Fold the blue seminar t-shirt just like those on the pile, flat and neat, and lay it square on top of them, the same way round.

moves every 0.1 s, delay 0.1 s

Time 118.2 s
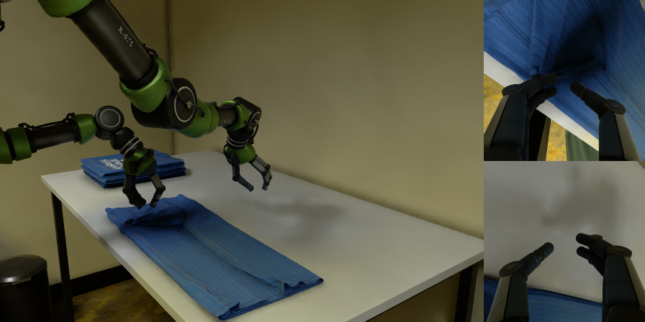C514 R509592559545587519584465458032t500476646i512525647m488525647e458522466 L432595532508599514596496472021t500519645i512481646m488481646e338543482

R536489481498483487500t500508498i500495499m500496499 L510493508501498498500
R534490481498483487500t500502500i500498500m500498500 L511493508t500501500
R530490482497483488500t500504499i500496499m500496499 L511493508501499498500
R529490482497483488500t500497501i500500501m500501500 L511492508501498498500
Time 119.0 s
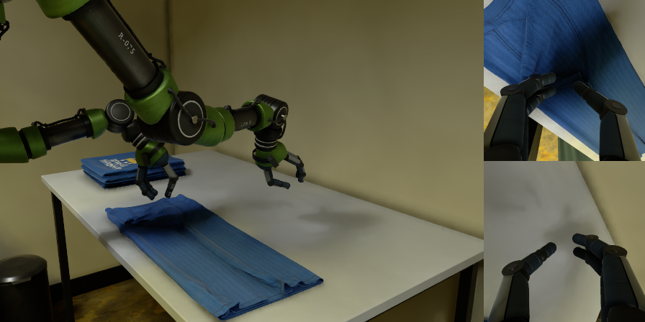C514 R532585547557573538579439498025t500479645i512521647m488521646e462527456 L440591538512598516597492476026t500522646i512479646m488480646e344546486

R514493484496482489500 L513492509501498498500
R512494485495482489500 L513491509501498498500
R509495486495482490500 L513491509501498497500
R507495487495481490500 L513491509
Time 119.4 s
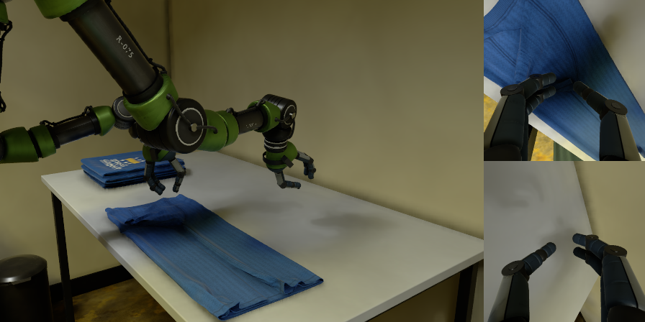C514 R538583542557567547568429518025t500478645i512521647m488521646e463530452 L445588542514598517597490479026t500522646i512479646m488480646e348547489

R504496487495481490500 L513492509501499497500
R501497489495481490500 L514491510501498498500
R499497490495481490500 L514492510501498498500
R497497490495480490500 L514491509501498498500
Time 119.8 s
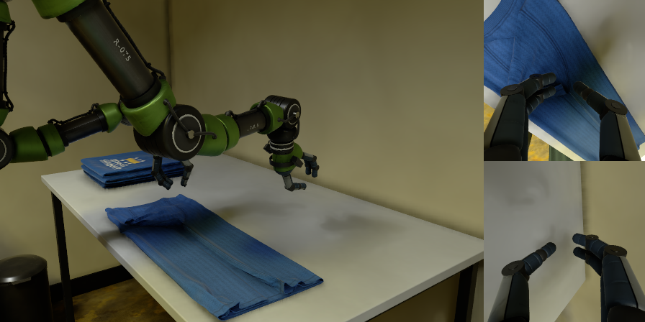C514 R540582538553564556553424537025t500478645i512521647m488521646e462532448 L450585545516597518597487480026t500522646i512479646m488480646e353548491

R495498490494480490500 L514492509501498497500
R493499491494480490500 L514492508
R492500491494480491500 L515494507500499498500
R491501490493480491500 L516496506500499498500
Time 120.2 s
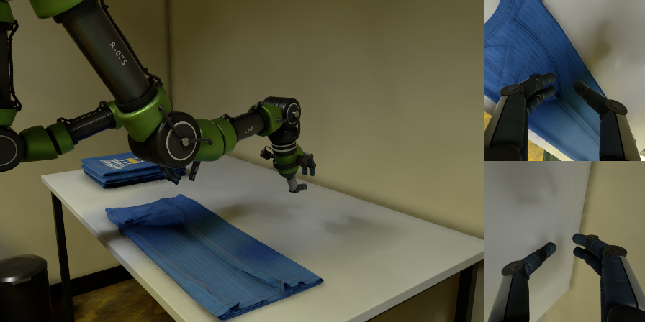C514 R538581535545562564532422554025t500478645i512521647m488521646e460535445 L455582549519596520597485483026t500522646i512479646m488480646e357549494

R490501488493480491500 L518497505
R489503487492480491500 L519498504
R489503486492480492500 L520499502499500500500
R489504485491480492500 L521501501
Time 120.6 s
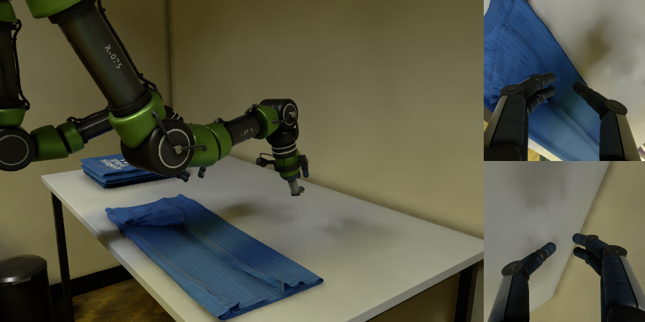C514 R535582531535564569508425566025t500478645i512521647m488521646e457538441 L462581551520596520597483484026t500522646i512479646m488480646e362549498

R489504483491481492500 L522502499498500500500
R488505482491481492500 L523503498498501500500
R488504481491481493500 L524503496498501501500
R488503480490481493500 L526502495498501501500
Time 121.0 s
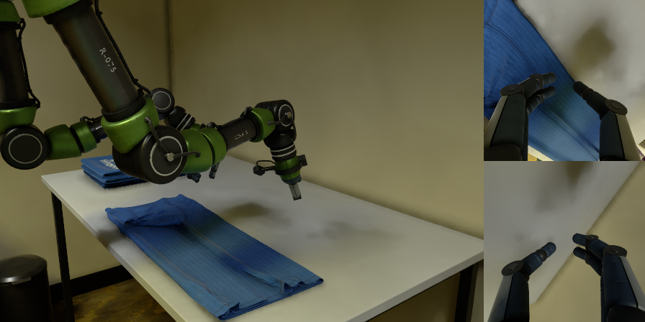C514 R530584526525569568484433573025t500478645i512521647m488521646e454540438 L470582551519597517597483484026t500522646i512479646m488480646e368549502

R488502479489481493500 L527502494498501501500
R488501478489482493500 L527503492497501501500
R488502476489482494500 L528503490497502502500
R488501475489482494500 L529502488497502502500
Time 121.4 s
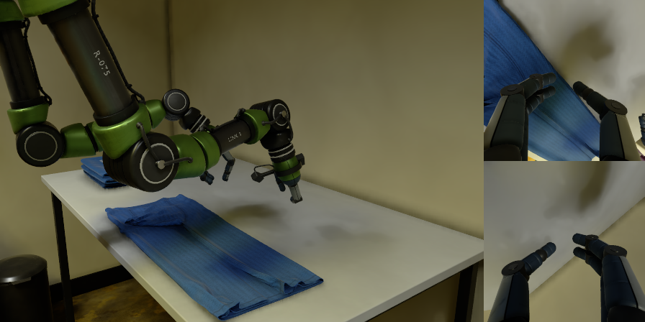C514 R526585518515576564461445574025t500478645i512521647m488521646e451542434 L479584549518597514597485483026t500522646i512479646m488479646e376549506

R488502474488482494500 L529502486498502502500
R489501474487482494500 L529503485497502502500
R488501472487482495500 L530503483497502503500
R489500471487483495500 L530502481497503503500
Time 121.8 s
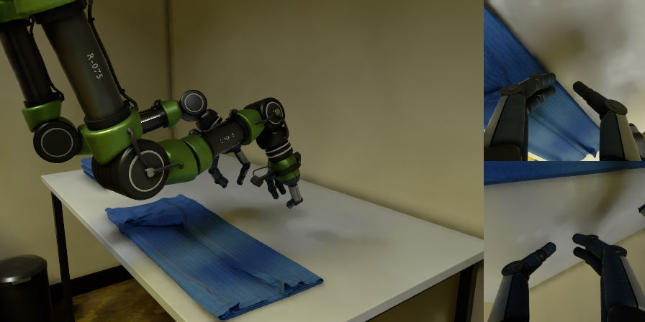C514 R522586509508584554442459570025t500478645i512521647m488521646e447544430 L490585544515598511597487481026t500522646i512479646m488479646e385547508

R489501470487483496500 L530501479497503503500
R490500470486483496500 L530501477497503503500
R490499469486483496500 L530500475497502503500
R490498468486484496500 L530499474497502503500
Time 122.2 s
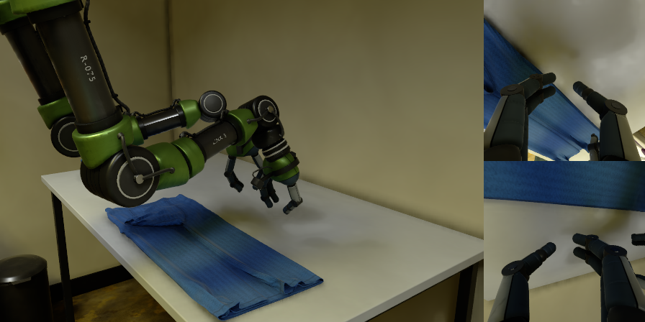C514 R518587499502591541426474561025t500478645i512521647m488521646e444546426 L501586537511599507597491478026t500522646i512479646m488479646e396544510

R490498467486484496500 L529498471497503503500
R491497467485484496500 L529498470498503504500
R491496466484484497500 L528497468498503504500
R491494466484484497500 L527495467498503504500
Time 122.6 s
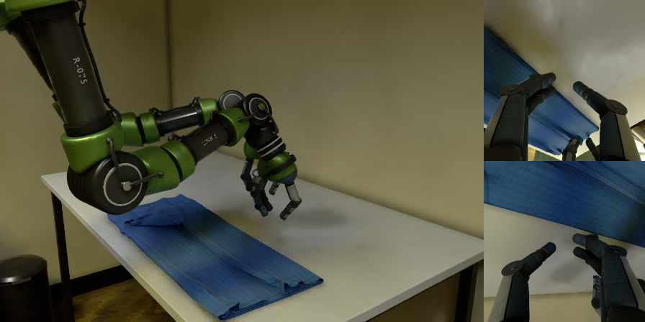C514 R514586487500597524413488548025t500478645i512521647m488521646e440547421 L511586527507600503597494475026t500522646i512479646m488479646e407539510

R492494465484485497500 L526494465497503504500
R493493467485486497500 L523493466498503504500
R494495477489490498500 L515495476
L507497488
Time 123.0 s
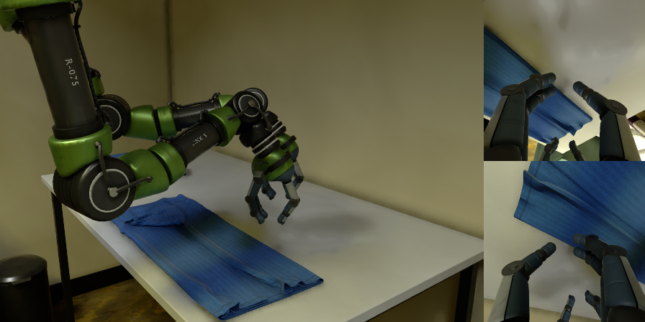C514 R512584474500600505405499532025t500478645i512521647m488521646e436548417 L521584515501600500596499472026t500522646i512479646m488479646e418533507

R498499497
hold
hold
R499499500
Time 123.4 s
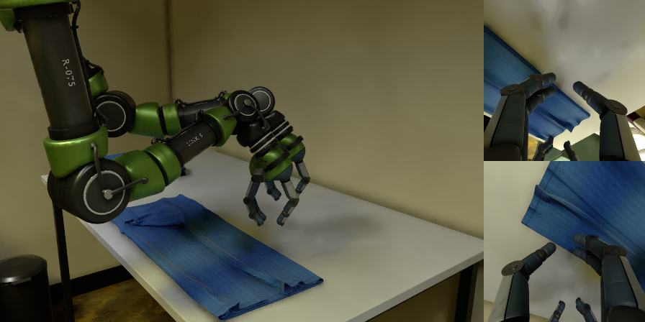C514 R511584471501600500404501528025t500478645i512521647m488521646e434549416 L523584512500600500596500471026t500522646i512479646m488479646e420532506

hold
R498499500 L498499500
hold
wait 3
B500503494
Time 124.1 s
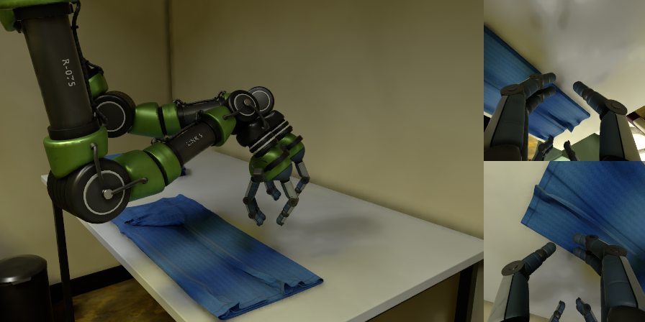C514 R511584471501600500404501528025t500478645i512521647m488521646e434549416 L523584512500600500596500471026t500522646i512479646m488479646e420532507

B501509483
R498499501 B502516470
B503523458
B503528448
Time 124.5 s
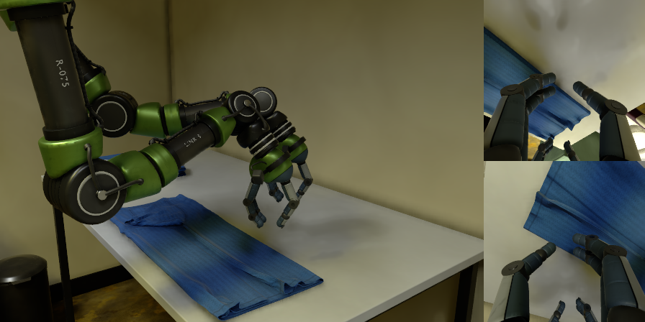C514 R511584467501600500406501533025t500478645i512521647m488521646e432549417 L525584508500600500594500467026t500522646i512479646m488479646e421532508

B504532440
B505536433
B506539427
R500500500 B506540423
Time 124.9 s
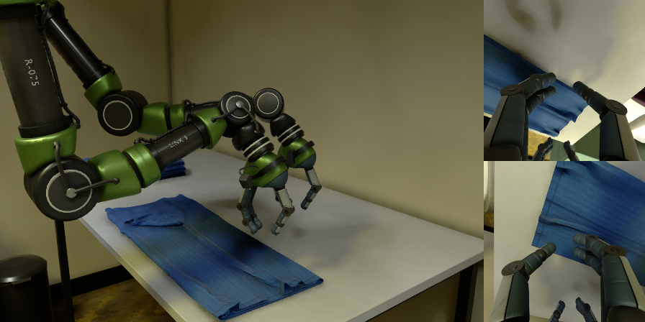C514 R507584457501600500413501549025t500478645i512521647m488521646e421549421 L528584494500600500587500451026t500522646i512479646m488479646e426532512

L499499501 B506540423
B506540424
B506538427
B505535432
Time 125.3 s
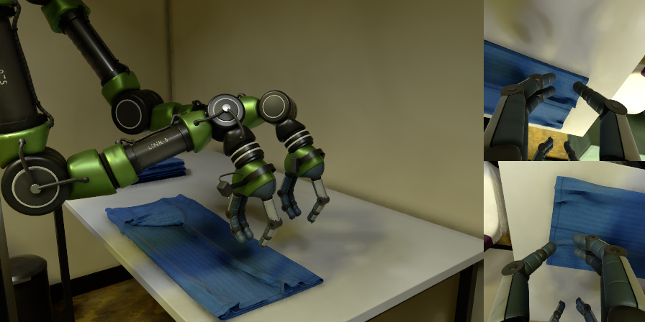C514 R500584444501600500426501568025t500478645i512521647m488521646e408549428 L529584475500600500573500432026t500522646i512479646m488479646e434532515

B504532440
B503528449
B503522458
B502515469
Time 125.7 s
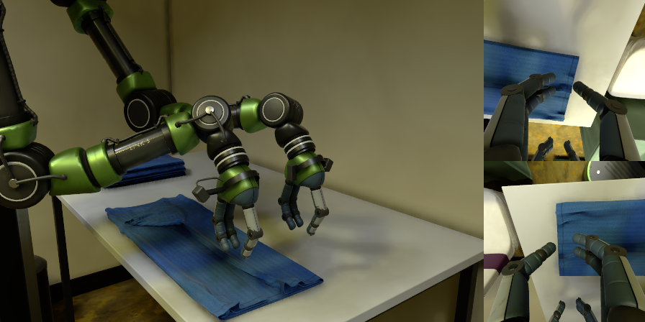C514 R493584435501600499440501580025t500478645i512521647m488521646e399549436 L527584460500600500559500420026t500522646i512479646m488479646e441532517

B501509482
hold
hold
hold
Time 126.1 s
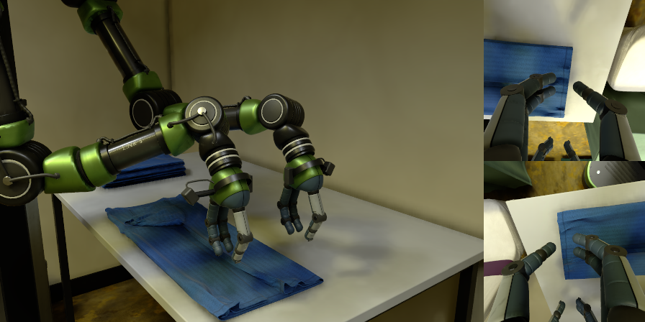C514 R490584432500600499445501584025t500478645i512521647m488521646e396549439 L525584455500600500554500416026t500522646i512479646m488479646e443532517

hold
hold
hold
R499512502 L499512502
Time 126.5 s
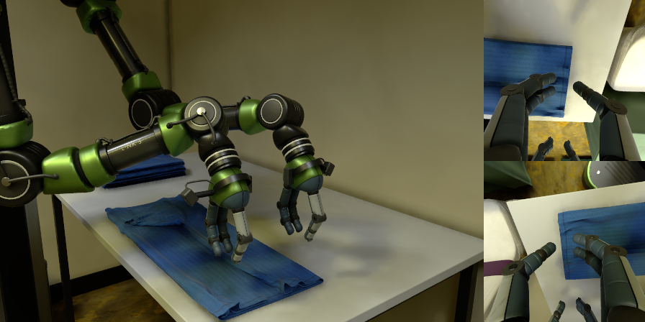C514 R490584431500600499445501584025t500478645i512521647m488521646e396549439 L525584455500600500554500416026t500522646i512479646m488479646e443532517

R499524503501500501500 L498524503
R499532504 L498532504
R500532504502500501500 L498532503
R500530504 L498530503501499501500
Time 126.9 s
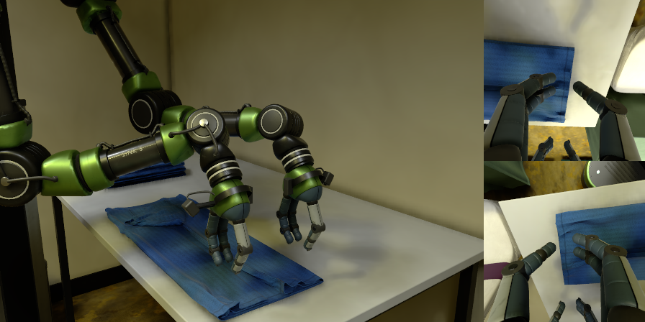C514 R490590432499600500445500584025t500478645i512521647m488521646e395549439 L525590455500600500554500416026t500522646i512479646m488479646e443532518

R500527504 L498527503
R500524504501500500500 L498524503
R499522503 L499522503
R499520503501500500500 L499519502
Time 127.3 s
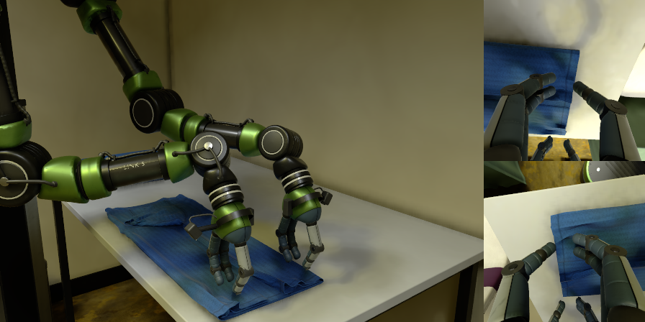C514 R490601433499600502445498584025t500478645i512521647m488521646e395549439 L525601456499600501555502417026t500522646i512479646m488479646e444532517

R499517502 L499517502
R499515502501500501500 L498514502
R500512502 L498513502
R500510502 L498510502
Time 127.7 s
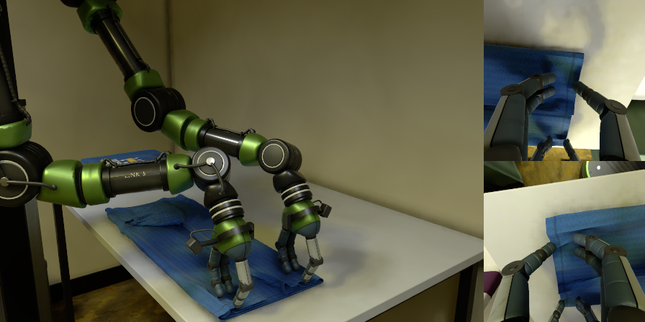C514 R490608434498600503445497583025t500478645i512521647m488521646e395549439 L525608457499600501555501416026t500522646i512479646m488479646e445531517

R499508502 L499508501500500500500
R499505501 L499505501
R499503501 L499503501
R499503501i500500499
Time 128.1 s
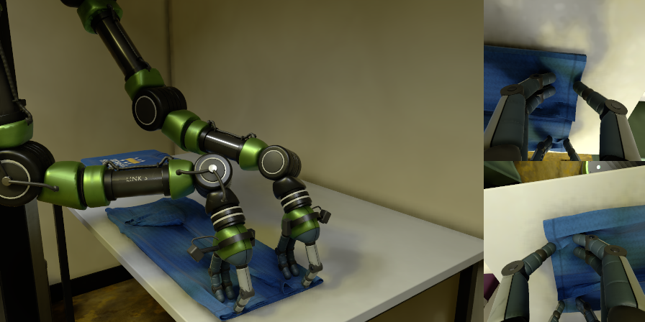C514 R490610435498600503445496583025t500478645i512521647m488521646e396549439 L525611457499600501555501416026t500522645i512479646m488479646e446530516

Rt500499500 L499503502
hold
Ri500501500 Lm500499501
Rt500499501 Li500501501
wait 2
Rm500500501
Rt500504501i500496501m500496501 Lt500496501i500506500m500505500
Rt500504500
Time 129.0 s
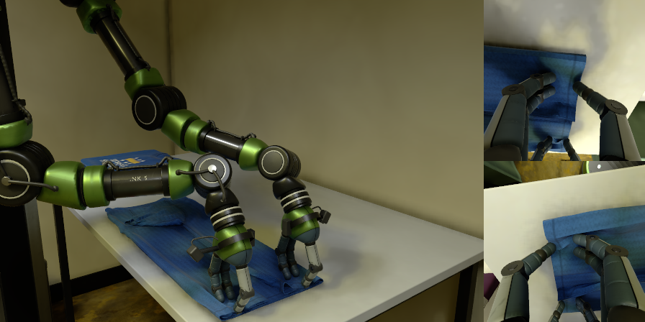C514 R490611435498600503445497584025t500478645i512521646m488521646e396549439 L525611457499600501555501416026t500522645i512479647m488479647e446530516

Rt500505500i500495500m500494500 Lt500495500i500506500m500506500
Rt500505500i500494499m500494499 Lt500494500i500507500m500506500
Ri500494499m500493499 Lt500494500i500507500m500506500
Rt500504501i500495500m500494500 Lt500495500i500507499m500506500
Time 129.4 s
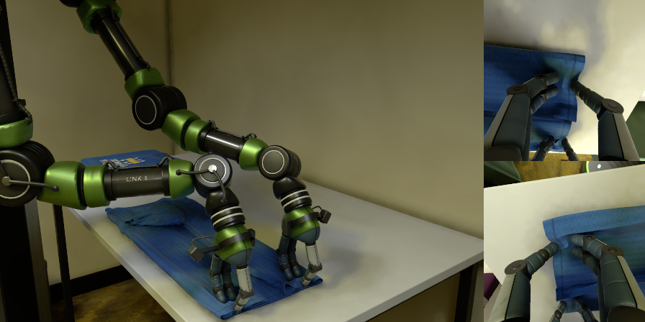C514 R491611435498600503445497583016t500483645i512517647m488516647e396549439 L525611457500600501555501416015t500517646i512485647m488485647e446530516

Rt500505500i500495500m500495500 Lt500494500i500508499m500506500
Rt500500499i500495500m500494500 Lt500494500i500507499m500507499
Rt500499500i500494500m500493500 Lt500499499i500507499m500507499
Rt500499500i500494500m500493499 Lt500500499i500507499m500507499
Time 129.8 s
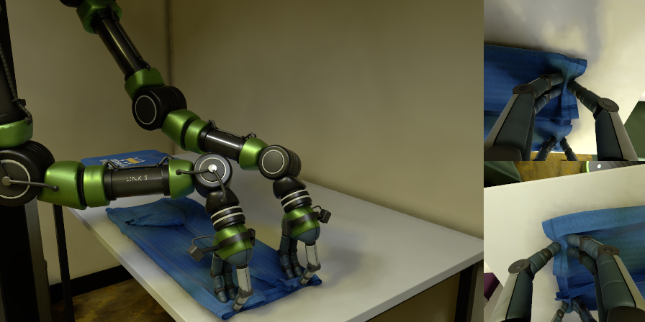C514 R491610435498600503445497583009t500486646i512512647m488511647e396549439 L525610457499600501555501416006t500512646i512491648m488489648e446530516

Ri500494499m500492499 Li500507499m500507499
Ri500493499m500492499 Li500507499m500502499
Ri500493499 Lt500490496i500508496m500508496
Rm500498499 Lt500480491i500515492m500516493
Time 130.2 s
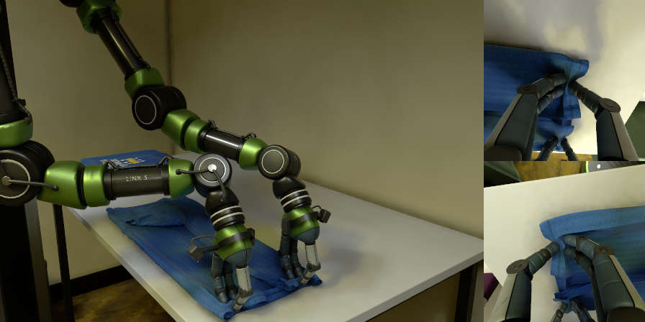C514 R490610435498600503445496583006t500484646i512507647m488506648e396549439 L525610457499600501555501416004t500514646i512494648m488492648e446530516

R499504499t500503499i500497499m500495498 Lt500471484i500522487m500522488
Rt500514494i500490495m500487494 Lm500522488
Rt500524488i500482490m500480489 Lt500472484
Rt500527485i500479488m500477487
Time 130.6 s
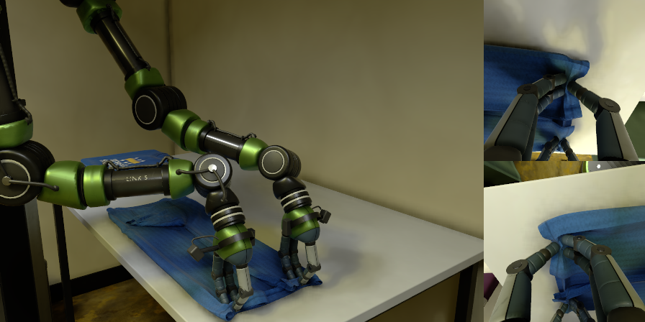C514 R490610435498600503445496583001t500485645i512504647m488503647e396549439 L525611457499600501555501416001t500513645i512495647m488494646e446530516

hold
Rt500523487
Ri500481489
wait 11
R498496500498500499500 L498496501500500500500
R498489501497500498500 L497489502499500499500
R497483502497500498500 L497483503
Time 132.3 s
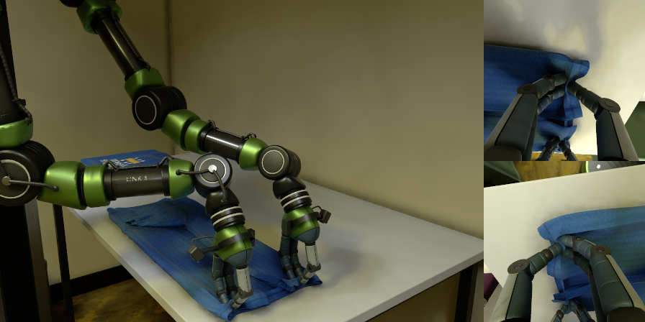C514 R490610435498600503445497583000t500489643i512502645m488503646e396549439 L525610457499600501555501416001t500512645i512495647m488494646e446530516

R497479503498500498500 L496480504499500499500
R495479505 L496478505499500499500
R495479505499500499500 L495479505
R495479506499500499500 L496478506499500499500
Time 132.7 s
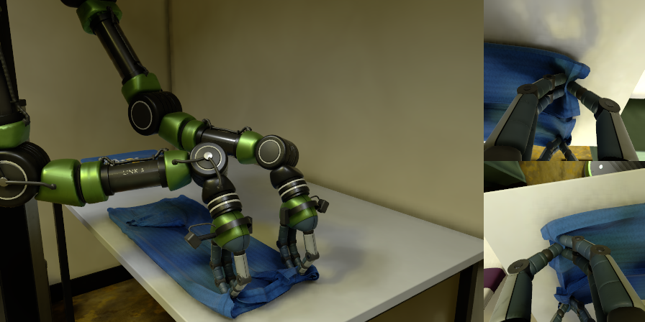C514 R490604436501600500445500583000t500489643i512502645m488502646e394549439 L524604458501600500555499416001t500512645i512495647m488494646e442534519

R496479506499500499500 L495479506499500499500
R495479507499500498500 L495479508499500498500
R493478509499500498500 L493478509499500498500
R492478511499500497500 L492478511499500497500
